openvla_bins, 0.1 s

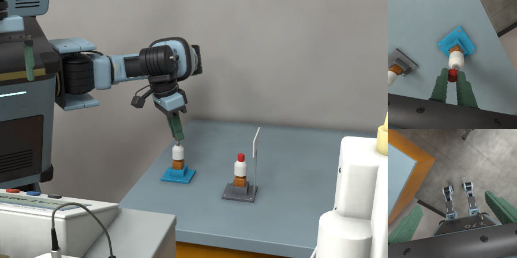R -393 -103 957, 1 94 34, -84 19 -51, 110. L -43 14 1246, 23 87 43, -41 -31 85, 16. Base. Camera 561, -1 -94 -34

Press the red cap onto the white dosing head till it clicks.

128 128 128 128 128 128 255 128 128 128 128 128 128 23 128 128 128
